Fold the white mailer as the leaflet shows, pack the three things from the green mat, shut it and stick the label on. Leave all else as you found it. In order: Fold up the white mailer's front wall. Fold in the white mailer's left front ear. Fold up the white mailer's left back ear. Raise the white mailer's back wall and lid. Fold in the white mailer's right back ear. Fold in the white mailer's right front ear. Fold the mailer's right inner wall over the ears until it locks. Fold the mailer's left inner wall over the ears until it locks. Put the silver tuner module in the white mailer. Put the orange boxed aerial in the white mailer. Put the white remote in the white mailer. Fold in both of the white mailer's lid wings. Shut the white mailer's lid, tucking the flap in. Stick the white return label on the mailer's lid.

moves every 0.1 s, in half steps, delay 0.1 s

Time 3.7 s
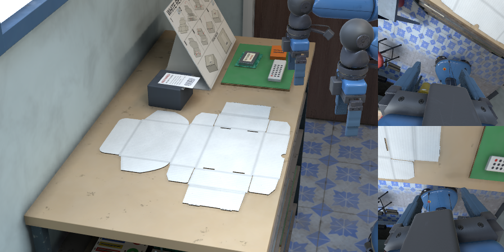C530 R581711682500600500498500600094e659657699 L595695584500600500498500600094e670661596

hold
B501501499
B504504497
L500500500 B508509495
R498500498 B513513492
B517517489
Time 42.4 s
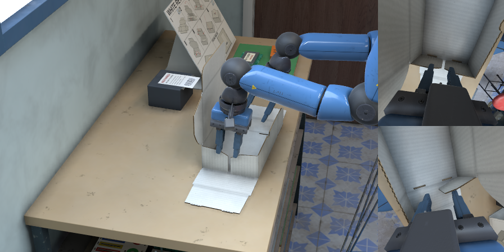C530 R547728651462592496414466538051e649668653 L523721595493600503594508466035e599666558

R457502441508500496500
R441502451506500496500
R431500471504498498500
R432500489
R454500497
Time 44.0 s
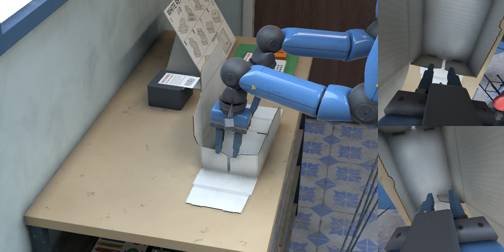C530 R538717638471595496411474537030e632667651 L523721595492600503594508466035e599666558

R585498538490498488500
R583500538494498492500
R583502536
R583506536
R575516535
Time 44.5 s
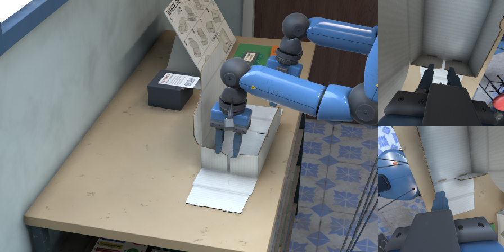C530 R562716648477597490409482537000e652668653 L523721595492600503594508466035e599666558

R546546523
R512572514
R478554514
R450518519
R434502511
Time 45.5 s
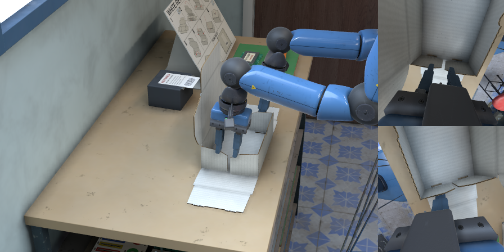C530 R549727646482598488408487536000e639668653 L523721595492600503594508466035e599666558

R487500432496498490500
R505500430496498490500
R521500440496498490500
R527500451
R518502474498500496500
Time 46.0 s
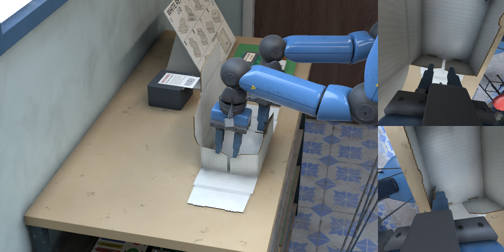C530 R551727631490598485406495535000e635667651 L523721595492600503594508466035e599666558

R506502492
hold
hold
hold
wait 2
R488460510
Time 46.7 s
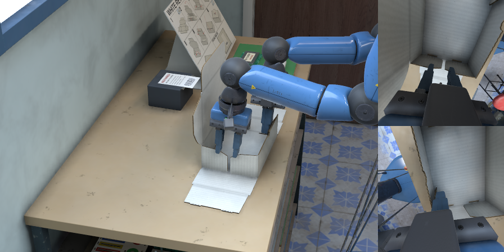C530 R552727629491598485407496535000e636667651 L523721595493600503594508466035e598666558

R480424526500502500500
R483434560500520500500
R490468592498540500500 L500518498498500498500
R496492606498558498500
R502502608500572498500
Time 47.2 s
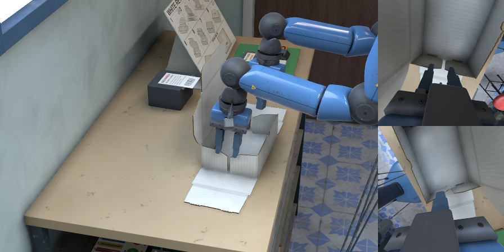C530 R550714647487598487420497559000e636667653 L523721595492600503594508466035e598666558

R510510606500578498500
R520514604498578498500
R524516604500580498500
R526522604500580498500
R524532598500578500500
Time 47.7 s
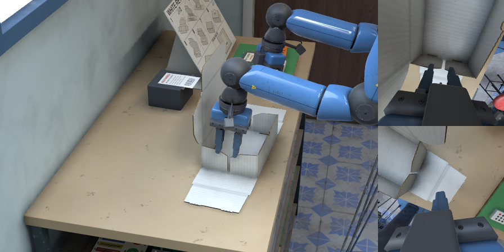C530 R555717672482598496474499597000e641668654 L523721595492600503594508466035e599666558

R522546586500576498500
R513572554500568498500
R504588522500552500500
R500562504500530500500
R498522500
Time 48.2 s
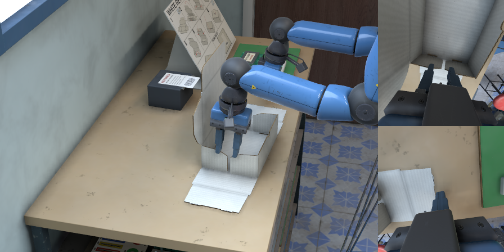C530 R559734687483598505534501594000e642668654 L523721595492600503594508466035e599666558

hold
hold
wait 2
R494502498
hold
hold
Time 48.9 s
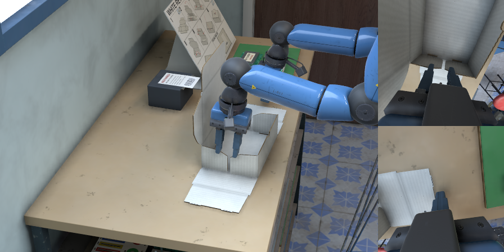C530 R559734687483598506535501594000e642668654 L523721595492600503594508466035e599666558

R496502500
hold
R498504500
R500512498500502500500
R502520494500504498500
R500516488
R494508484
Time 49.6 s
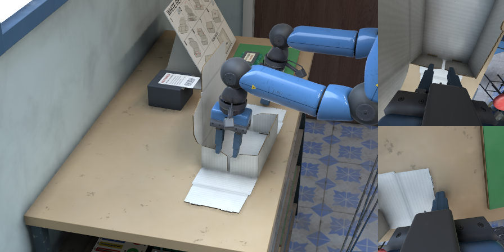C530 R559737687484598506536500593000e642668654 L523721595492600503594508466035e599666558

R494504486500500500500
R494504490
R494500494
R496494494
R494486492
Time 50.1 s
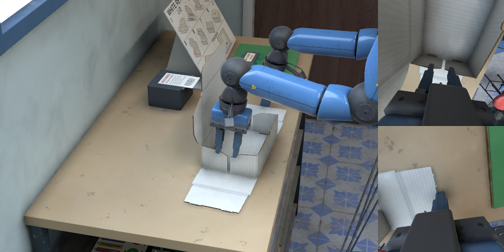C530 R559737685484598507536499593000e642668654 L523721595492600502594508466035e599666558

R494480492
R492474490
R492470486
R490468482
R488468478
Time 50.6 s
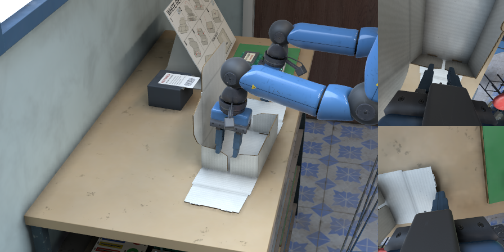C530 R559731684484598507536499593000e643668654 L523721595492600502594508466035e599666558

R488470474
R488478478496500502500
R500504510490500504500
R513530542486500506500
R511550540484500506500
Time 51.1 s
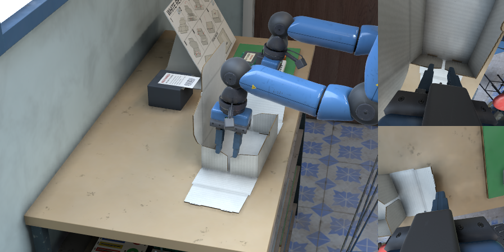C530 R558725682483598504536502593000e643668654 L523721595492600503594508466035e598666558

R504556522486500504500
R500536508492500502500
hold
hold
hold
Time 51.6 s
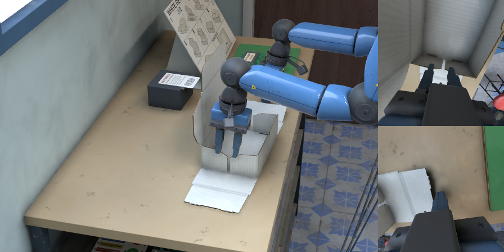C530 R560735687479598495536513593000e642668655 L523721595492600503594508466035e599666558

R494508490496500502500
R490512482490500504500
R490506482470500511500
R492496486450500519500
R492490488438502527500
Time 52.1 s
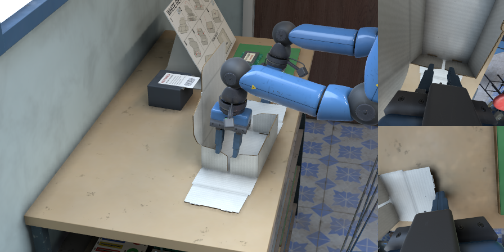C530 R559736684475596484535524591000e642668655 L523721595492600503594508466035e599666558

R492486484435504531500
R490482478437508535500
R486478474441512535513
R482456474460512527500
R480436474482508514538
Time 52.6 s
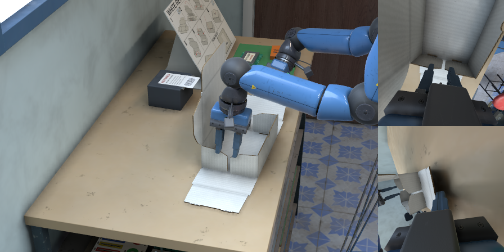C530 R557732680448560439523578558000e638667661 L523721595492600503594508466035e599666558

R473434460492500504500
R465442443494494498540
R459458425490490496540 L500516500
R458472413488486494540
R460488407492484492528
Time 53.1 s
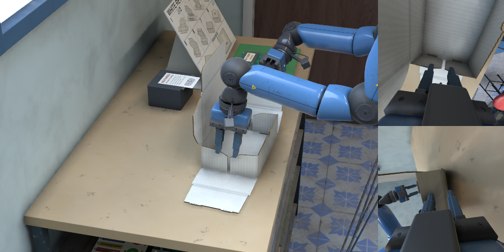C530 R550716667446550432518585549039e640668657 L523721595492600503594508466035e598666558

R462502409496486492518
R473512429500492494500
R483518454506498496510
R490528474510500496500
R494534484512500496500
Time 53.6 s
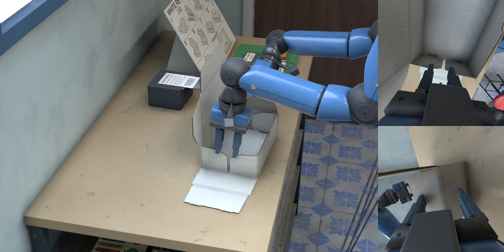C530 R542717646456552426519585549081e637667657 L523721595492600502594508466035e598666558

R496538490518500494500
R498538490522500492486 L500518498500500498503
R500532494528502491500 L498516498502500502500
R502524498534506491470 L496516498502500506500
R502518502544508493500
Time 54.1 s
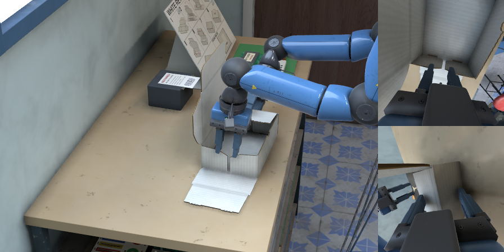C530 R541726643459568439525572565081e640668655 L523721595490599504593511466036e600666557

R502518506552510495460
R502518510560512497469
R500514510564512501490
R496512510566508505500 L500516500
R492512512568506505504
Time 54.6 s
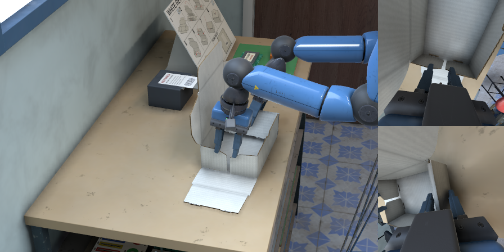C530 R542729645457589487534529589036e647668653 L522721595489599504593512466037e600666557

R486512512566504505500
R480508510558500507468
R486506508532500505500
R494502508506500504465
hold
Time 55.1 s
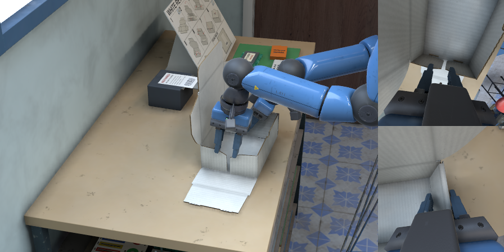C530 R540731647453583529536489593037e643668652 L522721595489599504593512466037e600666557

hold
hold
R496506500
hold
hold
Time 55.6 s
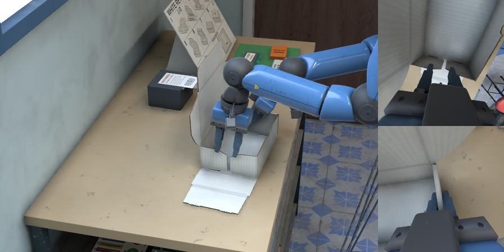C530 R540731648451583526536492593015e644668653 L523721596489599504593512466038e600666557

hold
R496512500500502500504
R498520502498502500500
R498528504498500500500
R498536504
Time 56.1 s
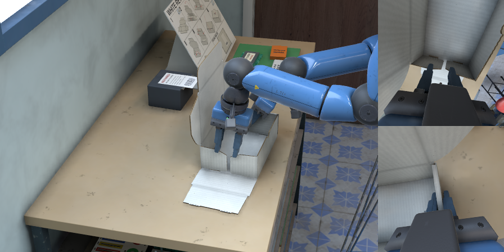C530 R540731648450583524536494593015e645668653 L523721595489599504593512466038e600666557

R498538504
R500536504
R500534504
hold
hold
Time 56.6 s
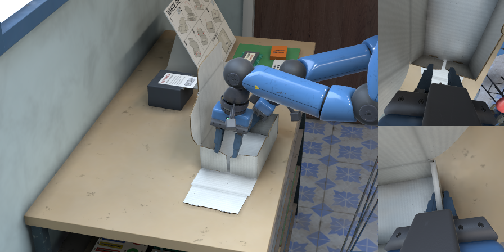C530 R540734648451584523536496593015e644668652 L523721595488599504593512466038e600666557

hold
hold
hold
hold
R498532506
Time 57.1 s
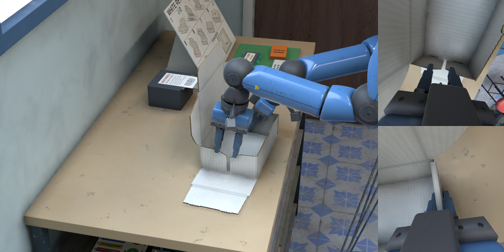C530 R540734648451584523536495593015e644668652 L523721595488599504593512466037e600666557

R498534506
hold
hold
R498534506506500500500
R490524508506498500500 L494500492500498498463
R480510512506496500500 L484472480500496498500
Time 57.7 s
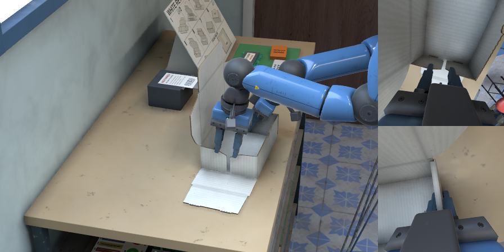C530 R540734648451584523536495593015e644668652 L523721595488599504593512466037e600666557

R466502517506492502500 L467462463502478498500
R458500519506492504500 L457480441506446498500
R456500521504492502500 L455502425510422500500
R456502521504492502500 L458512419512408500500
R454502519504490502500 L462512419514400500500
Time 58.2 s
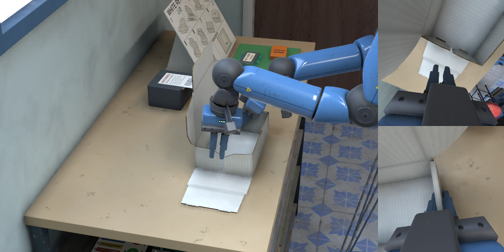C530 R532734651450584519529495596015e639668652 L514716582488599504599511502007e597666555

R454502517504490502500 L464512419512398500500
R454502517506490502500 L469524423512400500500
R456502517506492500500 L475540432512400500500
R462504515504492500500 L481560454512408500500
R468504515504494502500 L488578480510420502500
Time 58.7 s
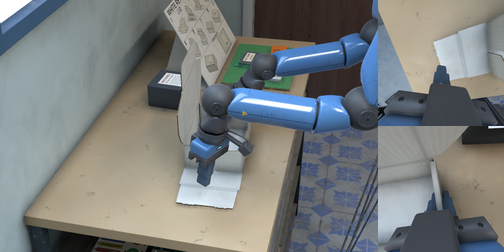C530 R520734655448584515519495598015e628666652 L506722561485599504555505583000e594665551

R478504510 L496568498506444502500
L500534502502474500500
R496504504504500504500
hold
hold
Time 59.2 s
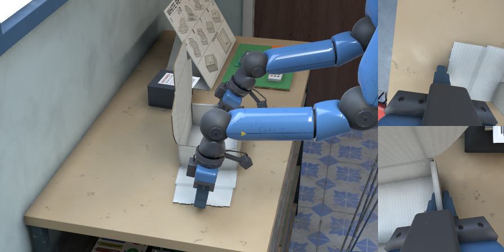C530 R516734656448585513516495599015e624665652 L504735559483599502515500599000e592665551

hold
hold
L502500502
hold
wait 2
L498512502
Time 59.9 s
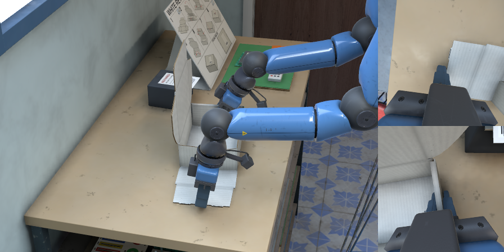C530 R516734656448585513516495599015e623665652 L504735559483599502516500599000e593665551

L498522504
L500518510500498500500
L500506516
L502504516
L500502510
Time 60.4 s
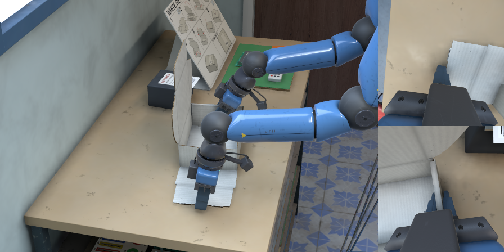C530 R516734656448584513516495599015e623665652 L504737561483599502515501599000e592665552

L500498508
L500494508
L502486508
L502480508
L502474512
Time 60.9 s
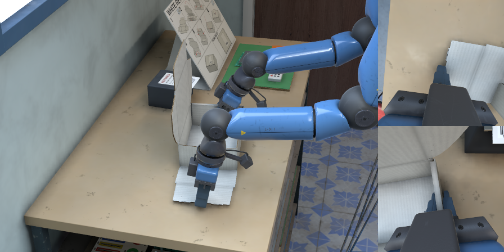C530 R516734657448585512516495599015e623665652 L504736561483599501515501599000e593665552

L502470514
L502468518
L502468524
L505470528
L502478522504500500500
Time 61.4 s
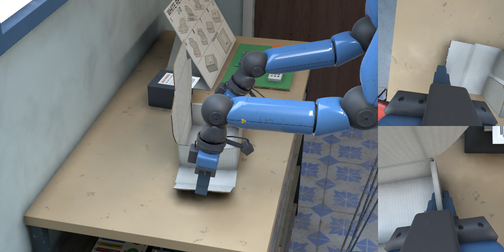C530 R516734657448585512516495599015e623665652 L505727564483599501515501599000e594665552

L498504488510500500500
L493530456516500498500
L493548458518500498500
L496552476516500498500
L498536492
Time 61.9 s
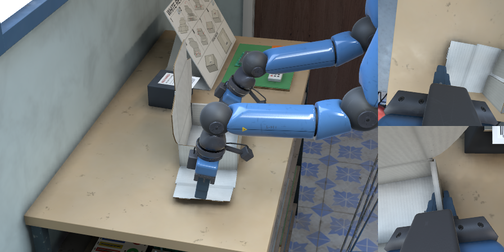C530 R516734657448585512516495599015e623665652 L504731560484598511515492598000e593665550

hold
L500500500
hold
hold
hold
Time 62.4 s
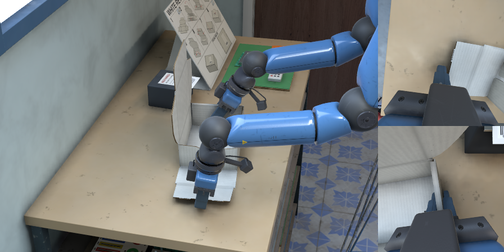C530 R516734657448585512516495599015e623665652 L504735559485598514515488598000e592665549

hold
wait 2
L500506508504500500500
L502510518512500498500
L502506518532500495500
L500496514554500493500
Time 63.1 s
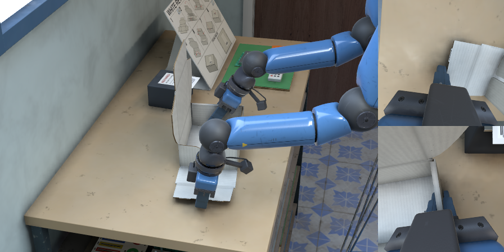C530 R516734657448585512515495599015e623665652 L505736561486597521515481597000e592665549

L500488512568498493500
L502486516572496497500
L502482522574492499500
L503476528570488501513
L499456528546488503500
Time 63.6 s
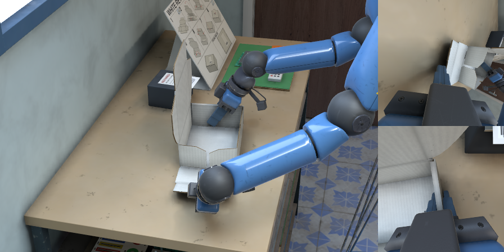C530 R515734656448585512515495599015e623665652 L505732566486560578509422562000e582661540

L497436532522492504538
L497432548510500500500
L499440566506506496540
L504456584506510492540
L510472596508514490540
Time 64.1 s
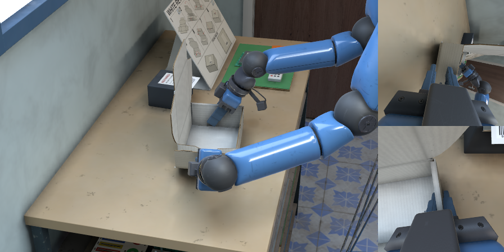C530 R515734657448585513516495599015e623665652 L505716581488551585508415552040e588663544

L514490602504516490527
L516502598500514492517
L513510574496508496500
L509516548492504500510
L504526526490500500500
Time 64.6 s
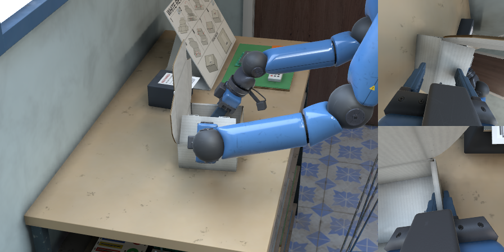C530 R515734657448585513516495599015e623665652 L509716602499552586508415551078e586663550

L502534516488500502500
L504538510482500502500
L504536506478500504485
L504528502472498507500
L502522498468494511469
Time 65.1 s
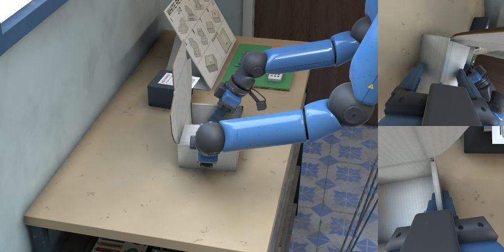C530 R515734657448585513516495599015e623665652 L510724606497564577510424564082e587663552

L502518496460492517500
L500516494450490521460
L500514492446488527470
L498512490447488531490
L494510492445490537500
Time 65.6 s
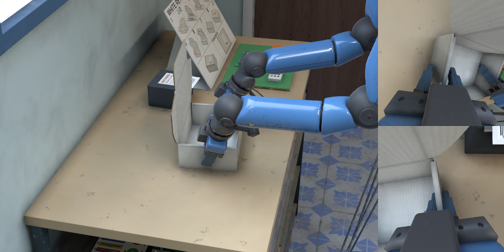C530 R515734656448584512515495599015e624665652 L510729604473589537514466593036e600666555

L490512490443494539504
L484512494445498539500
L480508500453500535476
L484502498474500520500
L492502492496500506475
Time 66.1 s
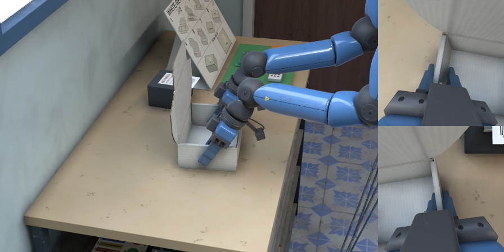C530 R515734657448585513516495599015e623665652 L507731603446584500516510598033e603667558

hold
hold
hold
hold
L496514502498496500495
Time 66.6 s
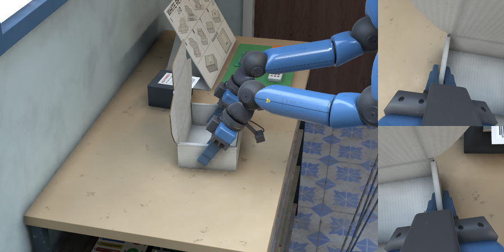C530 R515734657448585513516495599015e623665652 L507731602445584502516508598015e604667557

L496522498502496500495
L496530498502498500504
L496538498
L498540498498498500504
L498538496
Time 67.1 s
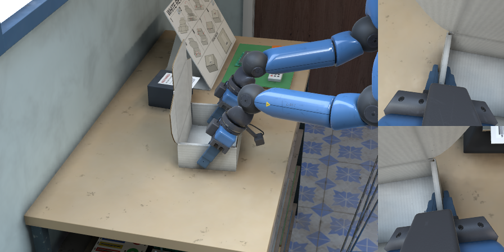C530 R516734657448585513516495599015e623665652 L507733602445584505517505598016e604667557

hold
L498534496
L498532496494496500504
L498532496
hold
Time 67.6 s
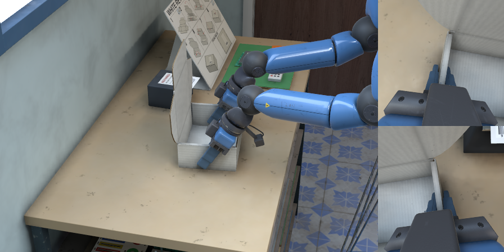C530 R516734657448585513516495599015e623665652 L507734602446584505517505598015e603667557

L498532496496496502500
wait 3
R498500496504498504511 L498514496496496502511
R498496496504498504515 L498498496496496502515
L498494496
R500496498 L498496498496498504500
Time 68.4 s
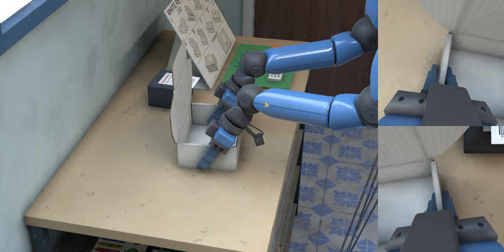C530 R515734657448585513516495599015e624665652 L506733602446584504516505599028e604667557

hold
R500498500504500502500
R500500500
R502492500500500500510 L502494500500500500510
R516458498 L516456498
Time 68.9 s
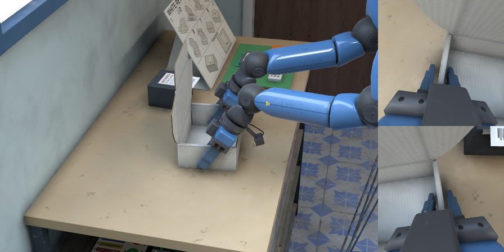C530 R516733656447584514516493599036e624665652 L507733601445584503515507599030e604667557

R530418497 L532416491
R542404507500500496500 L542404479500504498500
R548410523496502488500 L543410461502508498500
R547430551492502478500 L539432435504512496500
R543450577489500470500 L534452413506516492500
